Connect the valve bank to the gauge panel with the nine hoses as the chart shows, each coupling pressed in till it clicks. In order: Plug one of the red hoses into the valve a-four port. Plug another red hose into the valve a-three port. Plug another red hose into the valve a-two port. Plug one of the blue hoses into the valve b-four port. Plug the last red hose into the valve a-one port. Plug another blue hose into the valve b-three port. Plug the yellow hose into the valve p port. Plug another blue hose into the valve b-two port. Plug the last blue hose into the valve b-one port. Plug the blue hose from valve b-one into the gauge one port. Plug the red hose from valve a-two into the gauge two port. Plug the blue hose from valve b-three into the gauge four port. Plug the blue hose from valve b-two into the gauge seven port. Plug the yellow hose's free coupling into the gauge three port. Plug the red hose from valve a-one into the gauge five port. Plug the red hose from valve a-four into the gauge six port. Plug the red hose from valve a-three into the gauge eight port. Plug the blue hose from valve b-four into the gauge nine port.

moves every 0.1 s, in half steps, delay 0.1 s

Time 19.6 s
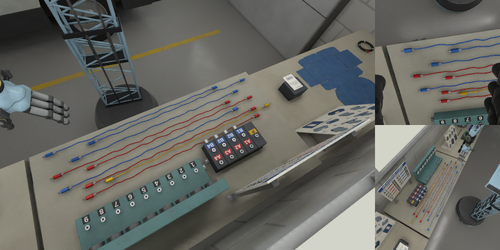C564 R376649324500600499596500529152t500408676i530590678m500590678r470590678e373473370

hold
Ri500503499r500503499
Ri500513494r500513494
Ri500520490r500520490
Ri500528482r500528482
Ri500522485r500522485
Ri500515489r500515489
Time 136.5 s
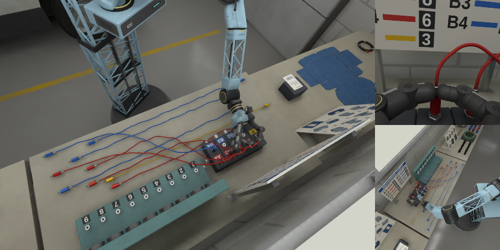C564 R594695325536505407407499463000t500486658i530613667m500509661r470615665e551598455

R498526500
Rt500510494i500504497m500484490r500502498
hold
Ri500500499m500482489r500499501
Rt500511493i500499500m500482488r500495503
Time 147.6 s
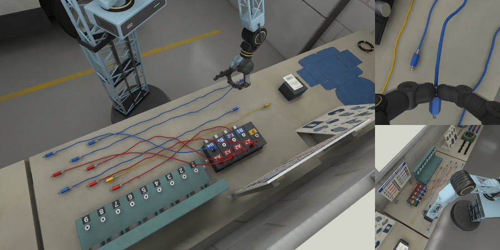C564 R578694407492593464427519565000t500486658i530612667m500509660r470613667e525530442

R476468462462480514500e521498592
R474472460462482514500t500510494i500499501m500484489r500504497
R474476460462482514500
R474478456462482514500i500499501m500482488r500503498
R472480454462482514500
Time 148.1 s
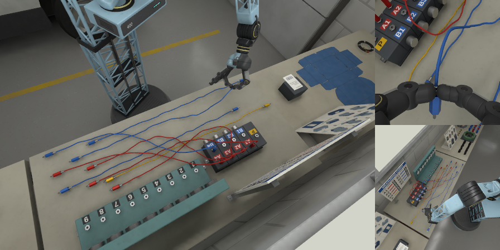C564 R572686397491577437415527545000t500486658i530611668m500509660r470615666e529531461

R472482454462482514500t500511493i500498501m500481487
R470484452464480514500
R470486450464480514500t500512493i500498501m500480486r500499500
R470486448464480514500
R470490448464478514500t500513492i500498501m500478485r500498501
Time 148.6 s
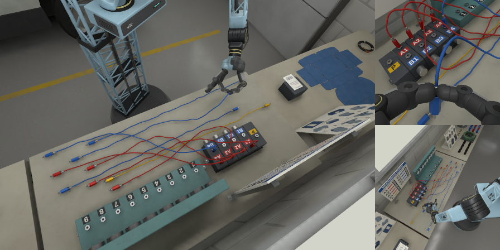C564 R565682385495554416406526523000t500486658i530608669m500509660r470615665e535539475

R470492448466478514500i500498501m500478484r500494504
R468492444466478514500t500514491i500498501m500477483r500492505
R469492442466476514500
R469494438466474514500t500515491i500498501m500476482r500495503
R469496434468474514500
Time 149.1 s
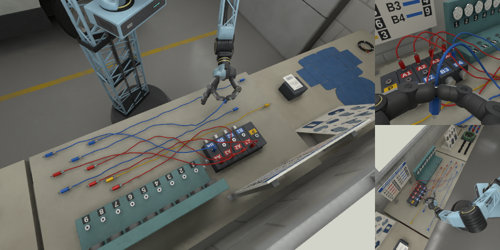C564 R558679371507529405401517498000t500486658i530606670m500509660r470607670e542555483

R469496430470474514500t500515490i500498501m500475481r500497502
R473498426472472512500t500516490i500498501m500474480e530592480
R479502420474470510500e528598462
R487506412476468508500i500498501m500473479r500498501e528602452
R501512402480476504500t500518488i500498501m500472479r500498501e521598436
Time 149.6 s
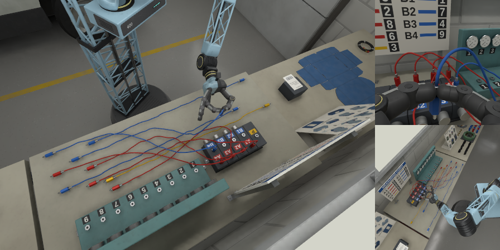C564 R553678352528508404404503473000t500486658i530603672m500509660r470604672e549577478

R517518396486484500500e513586422
R529528400492492498500t500519487i500498502m500471478r500498501
R533532414i500498502m500470477r500498501
R525532442
R516530466t500520486i500497501m500469476r500497501
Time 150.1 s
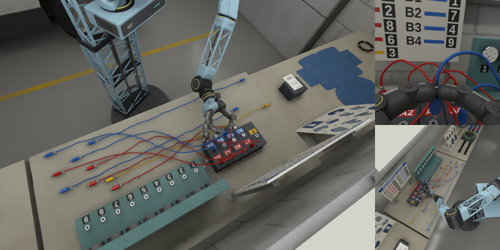C564 R558683329537500407407500463000t500487658i530601674m500509661r470601673e551593462

R506526484m500468475
R504520494i500498501m500469476r500497501
R500510498t500517488i500495502m500473480r500495502
R500504500t500514491i500492504m500477485r500493503
Rt500512493i500494503m500481488
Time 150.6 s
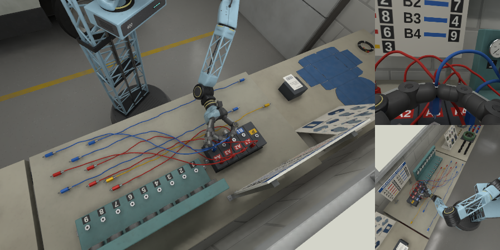C564 R560688326537500407407500463000t500486658i530596676m500509661r470596675e551597460

Ri500498501r500498501
Rr500501500
hold
R500502500i500501499
R500508498502500500500
R498514498
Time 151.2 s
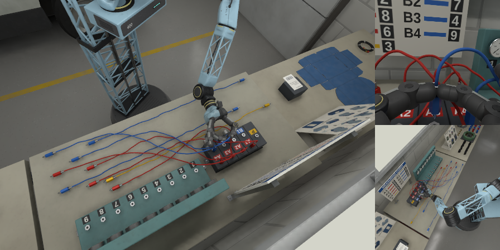C564 R560689326537500407407500463000t500486659i530593677m500509661r470594677e551598460

R498516498
R500516498502500502500
R502516500
R500516500
R498518500
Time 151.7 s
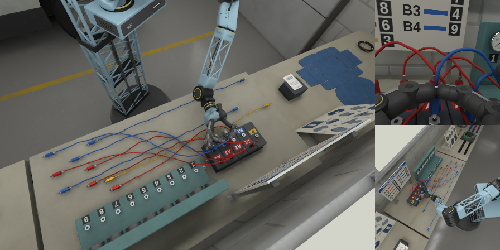C564 R560693326537502407407500463000t500486659i530594676m500509661r470594677e551600459

R500514500
Rt500513492i500501500m500480487r500501500
Rt500515490m500476483
R500506500t500517488m500473480
Rt500519487m500470477
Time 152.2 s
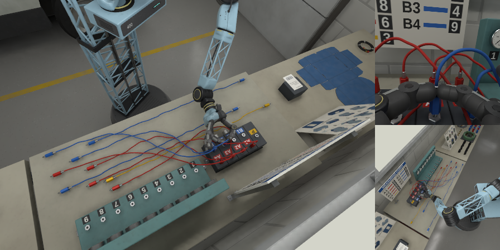C564 R560694326537502407407500463000t500487659i530595676m500509661r470595677e551601459

Rt500522484m500466472
R500512500t500523483m500465470
R500518500
R500522500e500514490
R498524502
R498524500
R500518500
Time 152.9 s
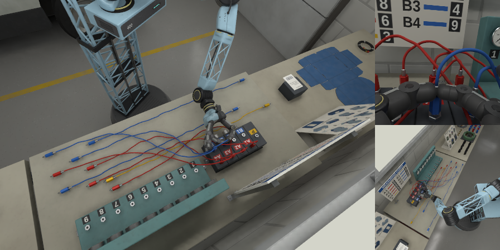C564 R560697326537501407407500463000t500487659i530595676m500509661r470595677e551603457

hold
hold
R500508500
R500502500
R500498500
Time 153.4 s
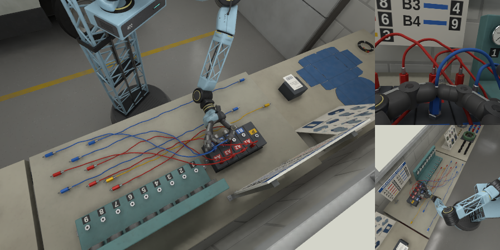C564 R560697326537501407407500463000t500487659i530595676m500509661r470595677e551603457

R500496500
Rt500522484i500499501m500466472r500499500
hold
Rt500523483i500499500m500465470
hold
Rr500501500
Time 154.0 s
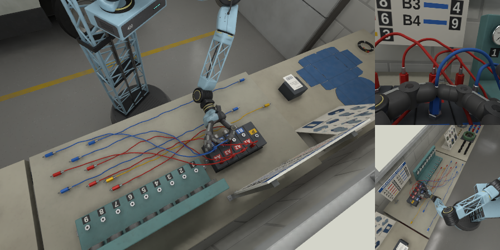C564 R560697326537502407407500463000t500487659i530594676m500509661r470594677e551603458

hold
Rt500521485i500503499m500468474r500504498
Rt500509492i500513493m500484486r500514492
Rt500495498i500521488m500505497r500522487
Rt500489500i500526483m500513499r500521486
R498498502t500488500m500515500r500516489
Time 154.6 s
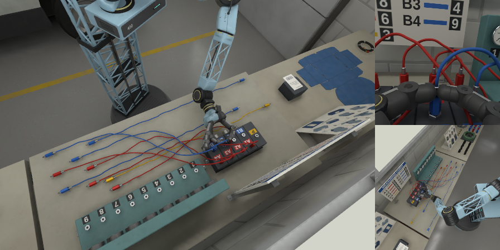C564 R560696326537501407407500463005t500484657i530615665m500512659r470614666e551602458

R498502502t500491501i500510492m500511502r500511491
Rt500496500m500504500
Rr500502498
R496500510t500501500i500501499m500499500
R488500528t500501500
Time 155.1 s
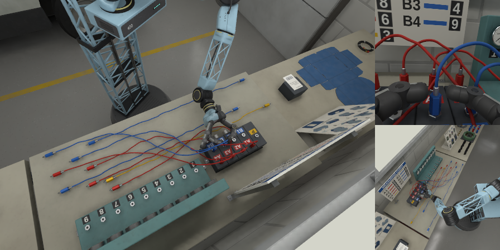C564 R559696326537502407407500463023t500476658i530624658m500522660r470621660e551602458

R478498552r500504496
R469494576r500504496
R463488592500502500500i500502498e503474564
R461482602500508502500e501460574
R473476598500518500500r500505496e497444572
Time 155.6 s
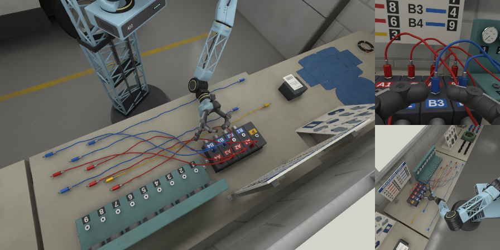C564 R552694345535503407406499465022t500476658i530623659m500521660r470622660e552597471

R495474590502528492500e493432562
R521480574506534484500r500503497
R543484558510534478500
R556492544514532476500
R560496535516532476500
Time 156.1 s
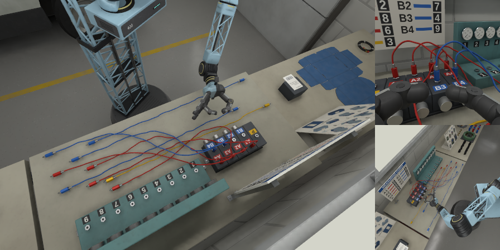C564 R556690363512506401401513489022t500476658i530623659m500521660r470625656e550581481

R560496531518530476500
R558496527520528478500
R556496524522528478500
R554498522524528480500
R554500522524526480500e486454446
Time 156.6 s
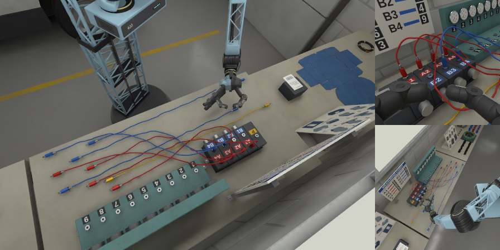C564 R570689370489523403407531518022t500476658i530623659m500521660r470625656e547568473

R552500522526524480500r500499501
R552498520526524480500
R550498518528522480500
R550498518530522482500
R550500518532520482500
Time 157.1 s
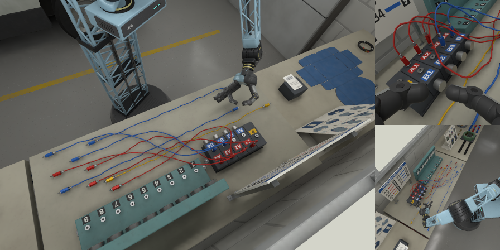C564 R583690376476547415419539544022t500476658i530623659m500521660r470624657e543559460

R550500516532520482500
R548500516532520482500
R548500516532518482500
R548500516532516482500
R546502516534516482500
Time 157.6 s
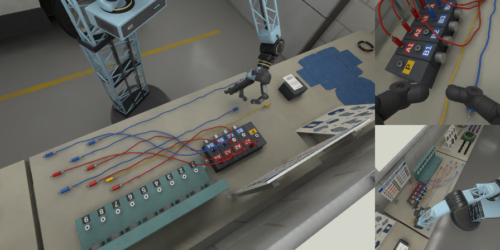C564 R595690381473571435434535566022t500476658i530623659m500521660r470624657e539555446

R546504516534516482500
R544504514536516482500
R544506514536514482500
R546506514536512482500
R546508516536512482500
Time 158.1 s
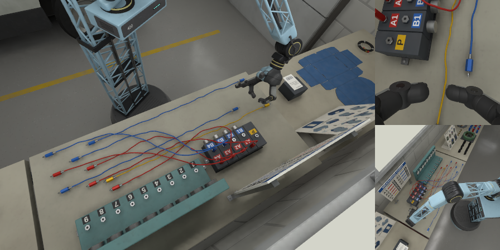C564 R607691386478590462448523582022t500476658i530623659m500521660r470624657e535555430

R546508516536512480500
R544510516536512480500
R542512516536512480500
R542516516536510480500
R546520516534510480500
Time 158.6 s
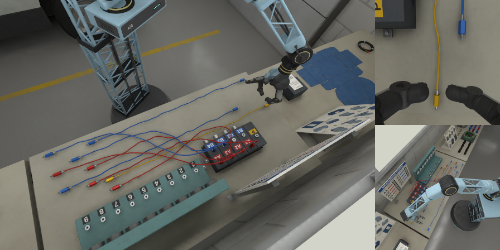C564 R619693391491599491459504591022t500476658i530623659m500521660r470624657e530561415

R552526520530508480500
R550536520524506484500
R540544518514502490500
R524542512
R512534508502500498500
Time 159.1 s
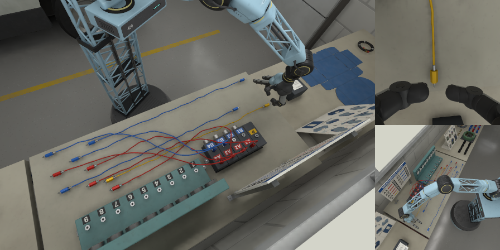C564 R631701395502600508463493593022t500476658i530623659m500521660r470624657e531574408

R504522504
hold
hold
R498500500
hold
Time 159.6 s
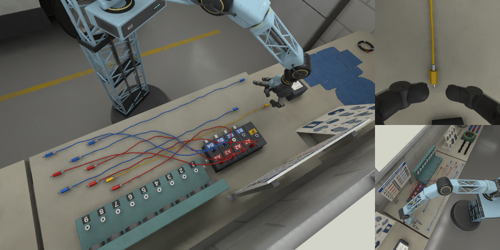C564 R631703395502600509463493593022t500476658i530623659m500521660r470624657e531576408

hold
hold
R498516498500498500500
R498534496500496500500
R498556496500494500500
R500562496500492498500
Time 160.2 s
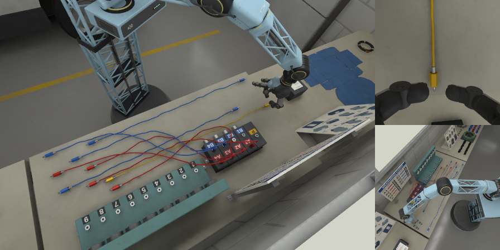C564 R631708395502600509462493592022t500476658i530623659m500521660r470624657e532581407

R498562498
R498552498498496500500
R500538500
R500526502
R500514500500500498500
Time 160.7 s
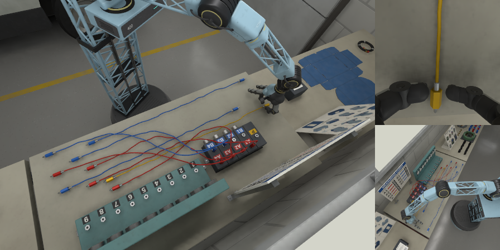C564 R631721395502600508458493591022t500476658i530623659m500521660r470624657e534590408

hold
hold
hold
hold
Rt500503500i500502498m500497500
Rt500505500m500495500
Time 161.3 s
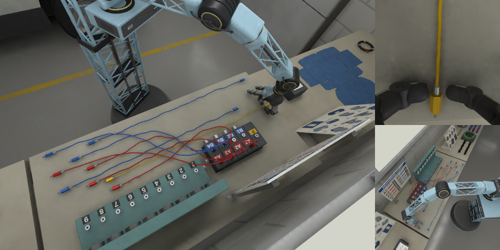C564 R631722394502600508458494591021t500477658i530623659m500521660r470624657e534590407

Rm500495500
Rt500504500m500495500
Rt500503500m500495500
Rt500503500m500495500
Rt500504500m500495500
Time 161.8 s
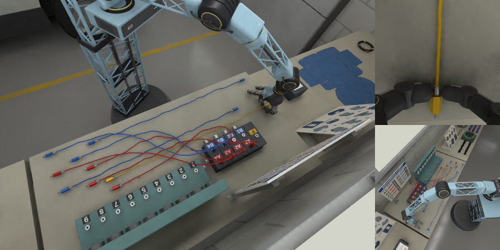C564 R631722394502600508458494591008t500482658i530622660m500513660r470624657e534590407

Rt500504500m500495500
Rt500499500m500499500
Rt500505496i500501499m500490494r500497503
Rt500504497i500498502m500492495r500493506
Ri500497502m500494497
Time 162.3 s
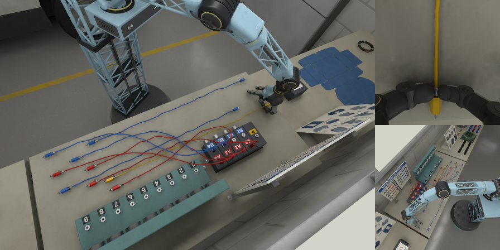C564 R631722394502600508458494591001t500485657i530621661m500509659r470622659e534590407

R498490500i500497502
R498472500t500504499i500498502m500494498r500496503
R496450498496496502500t500505498i500494504m500493496r500495504
R494438496488492504500i500493505m500492496r500495504
R494438496478486506500t500506497i500495504m500491495r500495503
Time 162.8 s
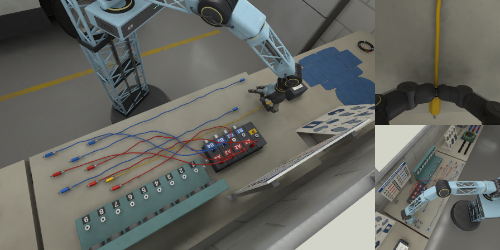C564 R630714394501600505456496590000t500485657i530613666m500509660r470614666e533583408

R494446498470482510500t500507497i500494504m500490495r500498501
R492456498466480512500i500497502m500489494
R492460498466480512500t500508496i500500499m500488493r500497502
R490462496466480512500i500500499m500487492r500497502
R488460494464480514500t500509496m500486492r500498501
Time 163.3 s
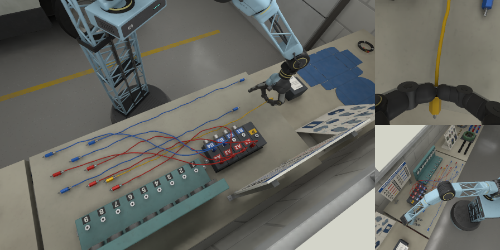C564 R628703393494598479441514580000t500486658i530610668m500509660r470610668e537570423

R486462494464480514500t500509495i500500501m500485491
R484464494464480514500i500501500r500501499
R482464490464480512500t500510494m500484490
R480466490464480512500m500483489
R478466488464480512500
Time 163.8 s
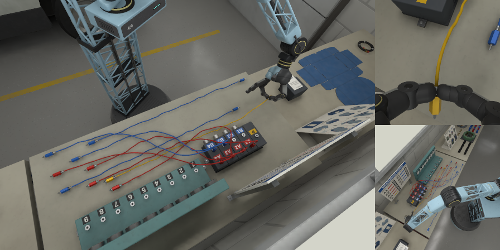C564 R624693390491586450427528562000t500486658i530610668m500509660r470610668e540562439

R476470486464480514500t500511493i500499500m500482488r500499501
R474472484464480514500
R472474484464480514500t500512493i500498501m500480487r500498501
R470476482464480514500
R468478480464480514500t500513492i500498501m500479486r500498501
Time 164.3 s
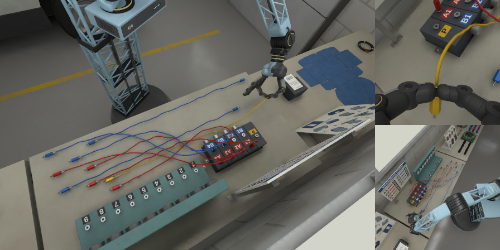C564 R617686386494567426414534538000t500486658i530608669m500509661r470608669e542558455

R468480478466480516500
R466482478466480516500t500514491i500498501m500478484r500498501
R464484476466478516500
R462486474466478516500i500498501m500477483r500498501e506512550
R462486472468478516500
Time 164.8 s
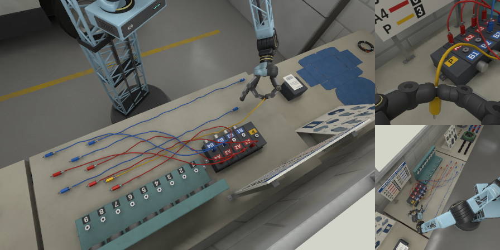C564 R609681380502544410405529512000t500486658i530606670m500509661r470605670e544559469

R462490468470478516500t500515490i500498502m500475482r500498501
R462490466470476516500
R462492464470474516500t500516489i500498501m500474480r500498502
R464494458470474516500
R466496452472474516500t500517488i500498501m500473479r500498501
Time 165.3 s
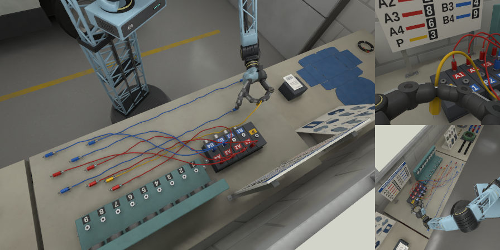C564 R600679371517521404402515486000t500486658i530603672m500509661r470604672e546565479

R472498446472474514500
R479500442474472514500i500498501m500472478r500498501
R493508432478476510500
R509514416482482504500t500518487i500498501m500471477r500498501e518566456
R525522410488490500500
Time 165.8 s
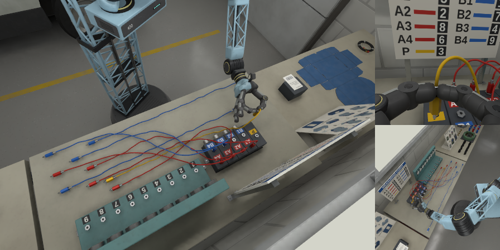C564 R597679355535505407406501465000t500486658i530601673m500509661r470601673e549579477

R533530412t500519487i500498501m500470476r500497501
R531532432t500520486m500469475
R522532456
R510528476t500521485i500498501m500467474r500499501
R504522490
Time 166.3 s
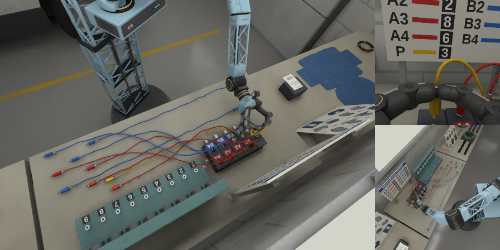C564 R603687340537502407407500463000t500486658i530599674m500509661r470598674e551591466

R502514496t500519487i500496502m500470477r500496502
Rt500517489i500492504m500474481r500492503
R500500500t500514492i500491504m500479486r500492503
Rt500512493i500495502m500481488r500496502
Ri500500499r500500501
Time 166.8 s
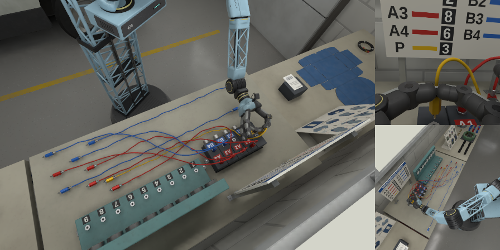C564 R604688339537502407407500463000t500486659i530590678m500509661r470591678e551593465

Ri500503499r500502499
R500506500
R500512500502500502500
R500516500i500501499r500502499
R500516500
R498518500502500500500
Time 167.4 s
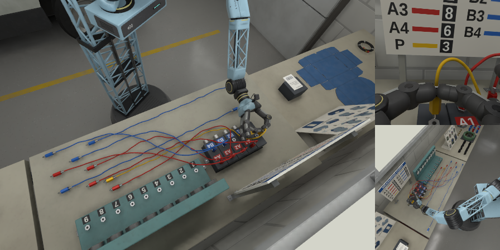C564 R604691339537503407407499463000t500486659i530593677m500509661r470593677e552595465

R498516500
R500514500
R500514500
hold
Rt500514491i500501500m500478485
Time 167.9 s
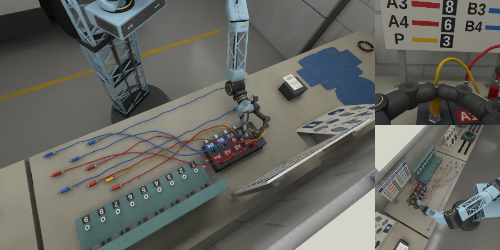C564 R604694339537504407407500463000t500486659i530594676m500509661r470594676e552597464

Rt500517489m500475481r500501500
Rt500519487m500472478
Rt500521485m500469475
R498510500t500523483m500465470
R498516500
R498524502
R500524502e500514490
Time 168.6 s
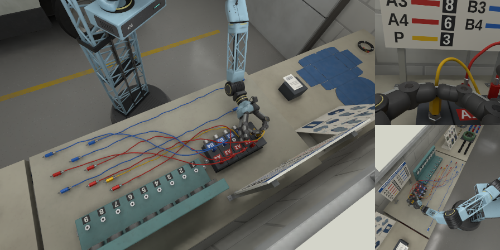C564 R604695339537504407407500463000t500487659i530595676m500509661r470595676e552598464

R500526502e500514490
Re500512496
R498516500
hold
hold
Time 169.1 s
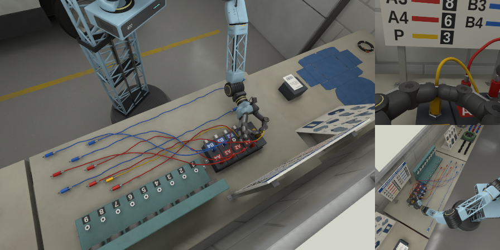C564 R604696339537504407407500463000t500487659i530595676m500509661r470595676e552599463

R500508500
R500502500
R500500500
R500498500
R500496500
Rt500521485i500498501m500468474r500498501
Rt500518488i500495502m500472480r500495502
Rt500517488i500497501m500473480r500497501
